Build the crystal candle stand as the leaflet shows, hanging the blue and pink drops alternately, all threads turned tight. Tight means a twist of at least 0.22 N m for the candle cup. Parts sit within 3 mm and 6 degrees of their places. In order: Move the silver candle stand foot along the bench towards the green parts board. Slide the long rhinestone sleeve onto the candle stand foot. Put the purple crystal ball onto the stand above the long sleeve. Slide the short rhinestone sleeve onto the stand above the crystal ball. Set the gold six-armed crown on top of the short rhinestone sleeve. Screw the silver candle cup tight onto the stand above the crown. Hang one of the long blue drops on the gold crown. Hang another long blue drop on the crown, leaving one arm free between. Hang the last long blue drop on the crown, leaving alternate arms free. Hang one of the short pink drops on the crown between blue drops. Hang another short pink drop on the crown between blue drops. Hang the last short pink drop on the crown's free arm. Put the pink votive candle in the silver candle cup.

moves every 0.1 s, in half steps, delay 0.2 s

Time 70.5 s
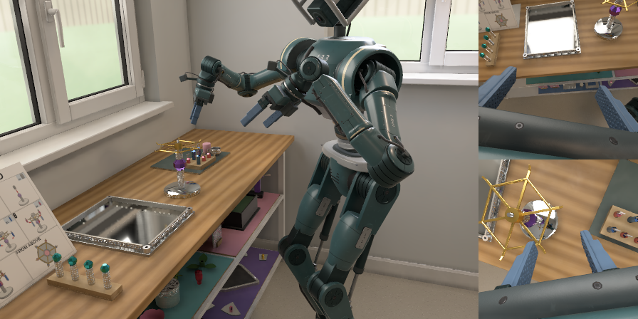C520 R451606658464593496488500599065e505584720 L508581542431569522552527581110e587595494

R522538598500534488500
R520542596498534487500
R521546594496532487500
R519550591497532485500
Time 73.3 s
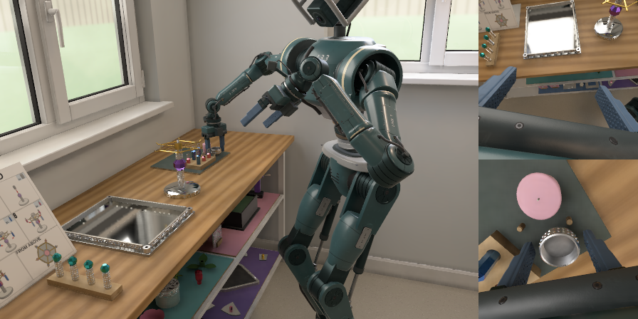C520 R464661732500600500576500566068e526565739 L508581542431569522552528581110e587595493

R500500500500500500460
R500500500500500500460
R500500500500500500460
R500500500500500500490
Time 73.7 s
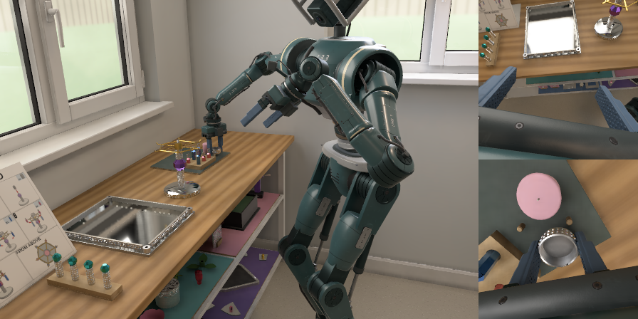C520 R464661732500600500576500566047e526565739 L508581542431569522552528581110e587595493

R500500500500500500490
R500500500500500500490
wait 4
R500482500500498500500
R500464500502492502500
R498462498502482502500
R499470496500474500500
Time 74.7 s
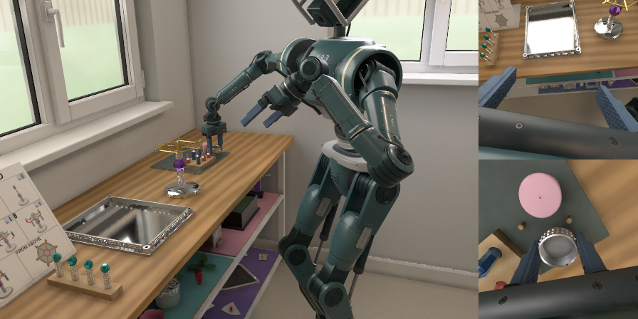C520 R464658732500600500575500567046e526563740 L508581542431569522552528581110e587595493

R495474495502470502500
R493476493502468502500
R492474490502468502500
R490474488500466502500
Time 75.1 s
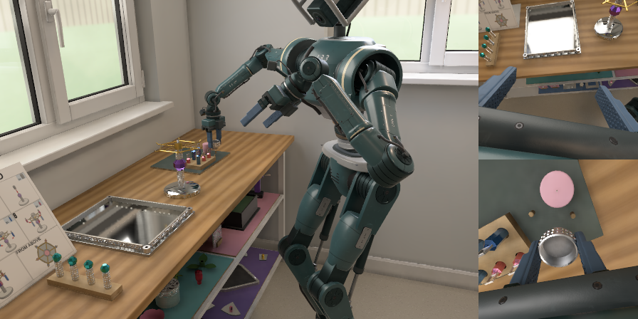C520 R464652731498600501560500580046e526557740 L508581542431569522552528581110e587595493

R489476486501464504500
R489476484501464504500
R487476481502464502500
R486476479500464502500
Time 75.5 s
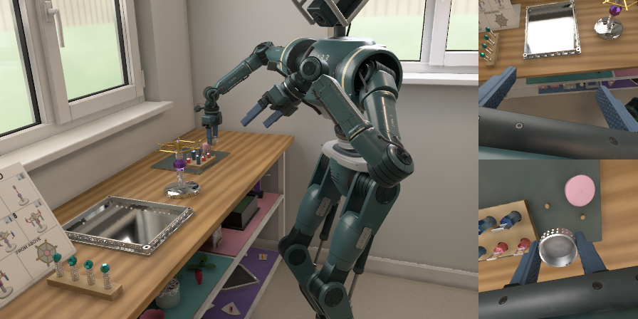C520 R462647728496600502537500593046e527554740 L508581542431569522552528581110e587595493

R486478477500462502500
R488480477499464504500
R486480477499464504500
R486480477500464502500
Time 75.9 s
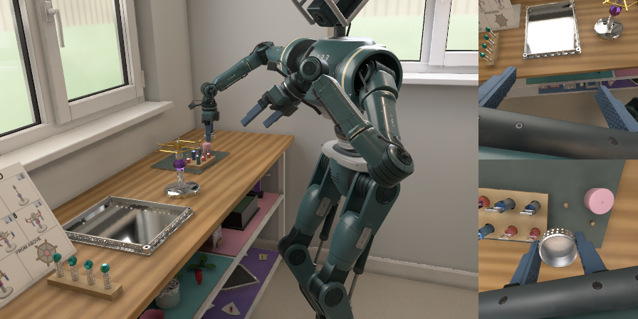C520 R459642723494600501510500600046e526554740 L508581542431569522552528581110e587595493

R486482475500464502500
R486482475499462504500
R486482475500462502500
R485482473500464502500
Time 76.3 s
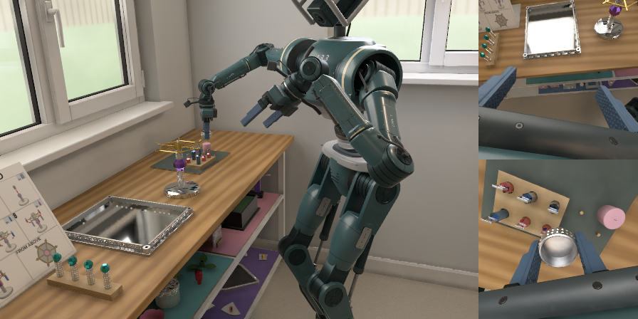C520 R456638718493600499486500599046e526556740 L508581542431569522552528581110e587595493

R487484473500466502500
R487484473500464502500
R487484473500464502500
R485484473500464502500
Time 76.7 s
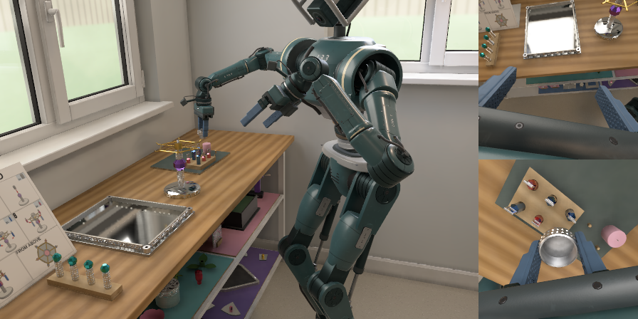C520 R453634712492600497456500590046e525560740 L508581542431569522552528581110e587595493

R487484473498464502500
R489484471498464502500
R487484471500464502500
R487484471500462502500
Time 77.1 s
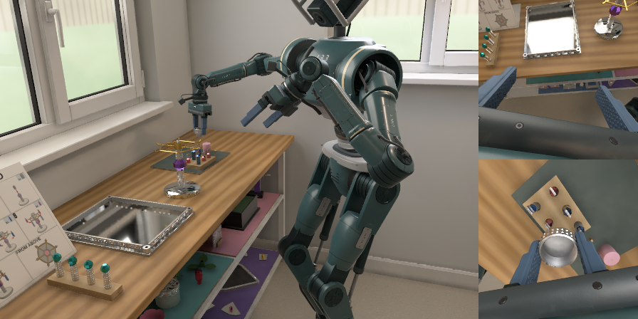C520 R451631706493600494435500576046e523566738 L508581542431569522552528581110e587595493

R487486471500462500500
R489486471500464500500
R489486471500464502500
R489484471500464502500
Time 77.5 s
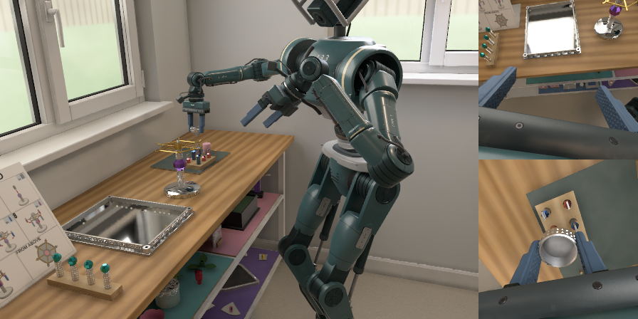C520 R448627699495599491414500552046e519572735 L508581542431569522552528581110e587595493

R490486469500464500500
R490486469500464500500
R490486469500464500500
R490486469500464500500
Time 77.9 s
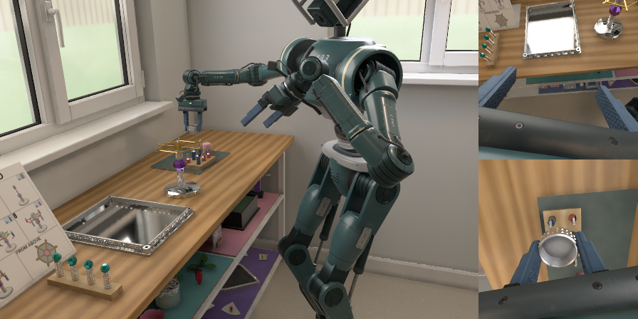C520 R445624692497599490404500526046e515576731 L508581542431569522552528581110e587595493

R490486469500464500500
R492486470500464500500
R492486470500464500500
R490486469500464500500
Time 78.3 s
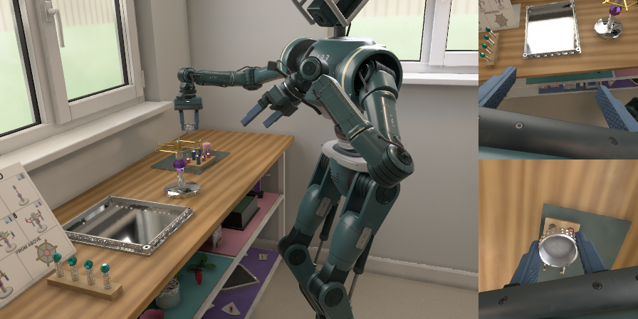C520 R443622687500599490400500502046e509579726 L508581542431569522552528581110e587595493

R492486470502464500500
R492486468502464502500
R492486468500464502500
R492486468500462500500
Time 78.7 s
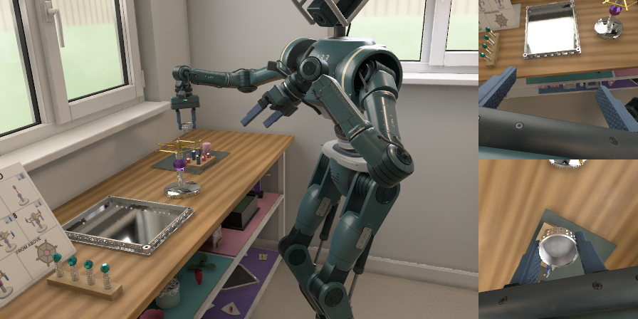C520 R441618679503600491404500471046e504581721 L508581542431569522552528581110e587595493

R490488468502462500500e474490475
R492488468502464500500e476484479
R492486468500464502500e477486479
R492488466500464502500e477484479
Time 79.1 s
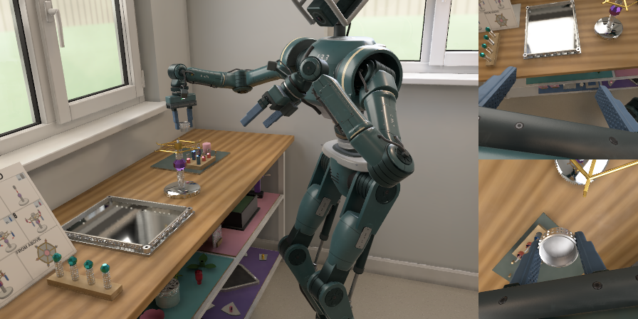C520 R440616673505600492414500448046e499580715 L508581542431569522552527581110e587595494

R492488466502464500500e478484477
R492488466502464500500e478488475
R492488466502462502500e480484478
R494488466502462502500e482482478
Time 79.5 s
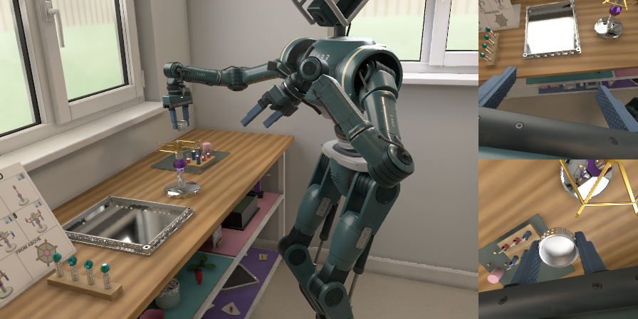C520 R438613665506600495434500425046e494577710 L508581542430569522552528581110e587595494

R494488466500464502500
R492490466500464502500
R493492464502464502500e482482476
R495490464502464502500e482480476
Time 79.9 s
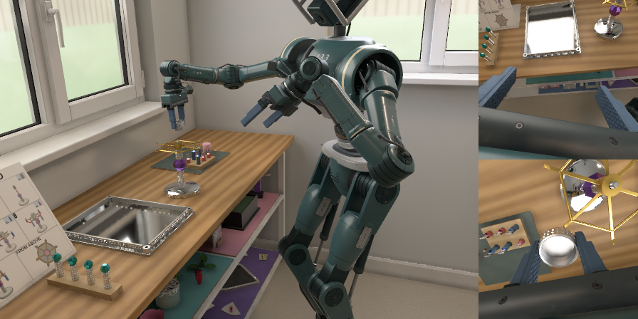C520 R436611658506600497455500411046e490573705 L508581542431569522552528581110e587595494

R495490464501464504500e483484474
R493492462499464504500e487496473
R493494464500464502500e487496471
R495496464500464502500
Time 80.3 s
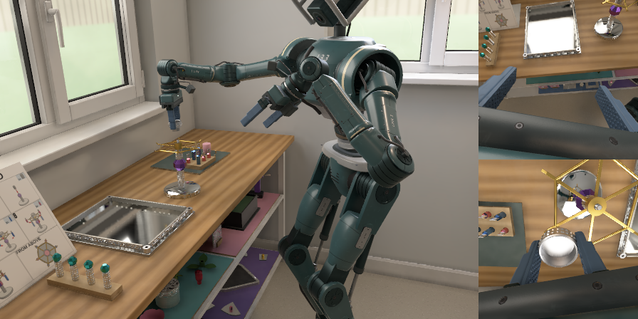C520 R435609649504600500484500401046e486570700 L508581542431569522552528581110e587595494

R495498464499464504500
R493502464499464504500
R493504464499466504500
R494508468499470504500
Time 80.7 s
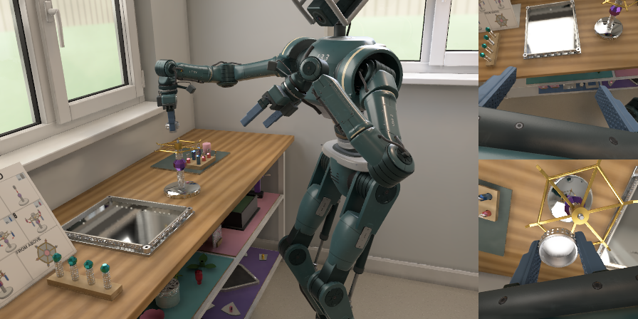C520 R433608643503600500509500400046e483569694 L508581542431569522552528581110e587595494

R497508475499476504500
R497508483500482502500
R498506491
R498502498500498500500
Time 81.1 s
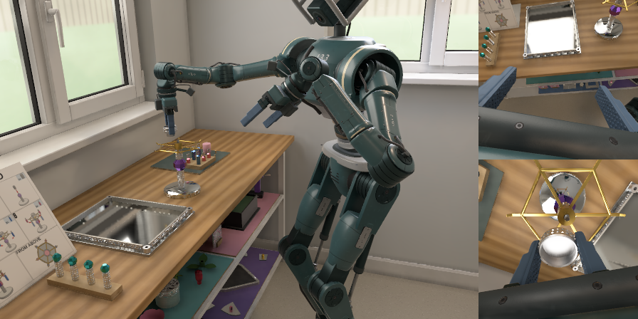C520 R432610635500600500533500405046e482569689 L508581542431569522552528581110e587595494

hold
hold
R517500495
R534502492
R534506494
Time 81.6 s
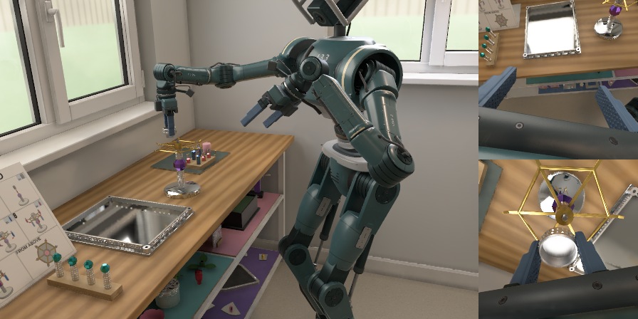C520 R432610635500600500535500406046e482570688 L508581542431569522552528581110e587595494

R523510496
R513514498
R504514499
R500508500
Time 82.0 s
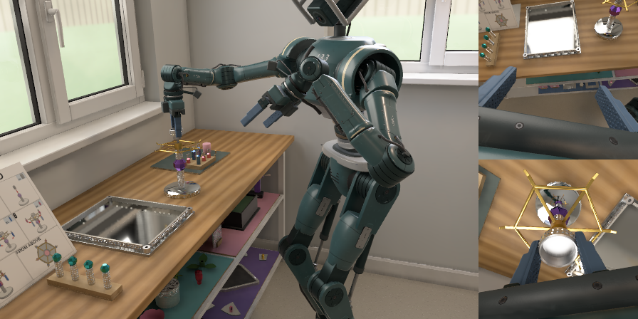C520 R438612633500600500535500406046e483571691 L508581542431569522552527581110e587595494

hold
hold
R500504500
R500508500500506500500
R500506500500542500500
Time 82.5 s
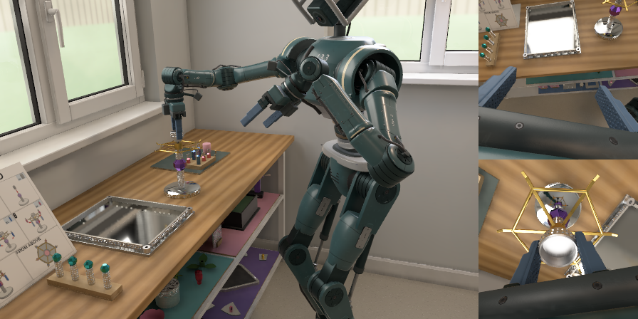C520 R438614633500600500535500406046e483572691 L508581542431569522552527581110e587595494

R500500498498582500500
R500500500498602500500
R498500500498604500500
R498500500498604500500
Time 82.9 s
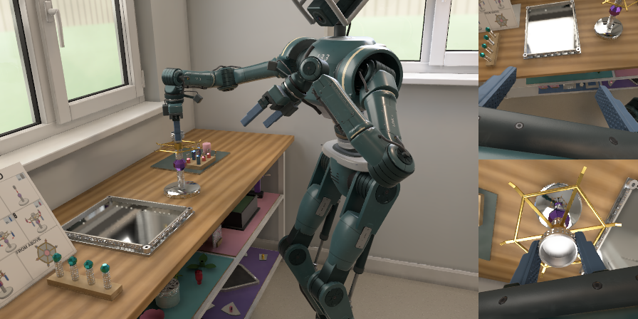C520 R438615633500600501504501400046e483573691 L508581542431569522552528581110e587595494

R498500500498604500500
R498500500498606500500e503518494
R498500500498604500500
R498500502498604500500e501500504
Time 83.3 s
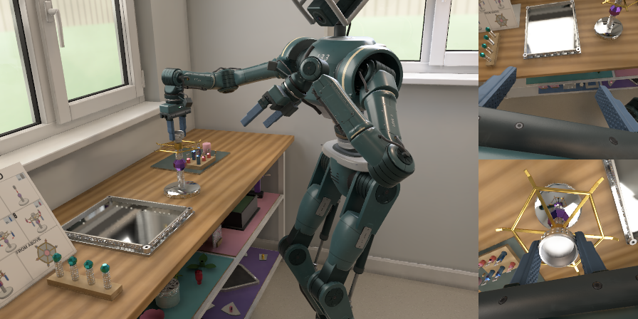C520 R438615633500600501432501426046e483575690 L508581542431569522552527581110e587595494

R496500501498606500500
R496500501498606500500
R498500502498606500500
R498500502498604500500e501496506
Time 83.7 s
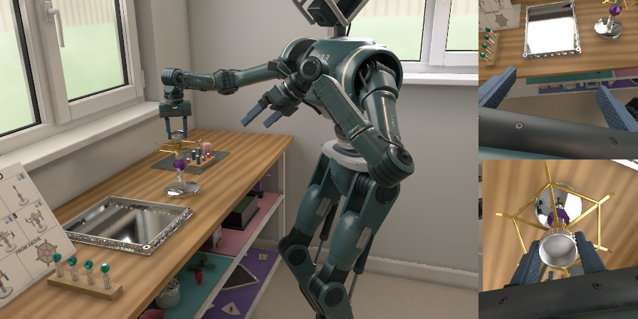C520 R438615633500600501400500495046e484576689 L508581542430569522552528581110e587595494

R498500502498604500500
R497500504498604500500e501498504
R497500504498606500500
R497500504498604500500
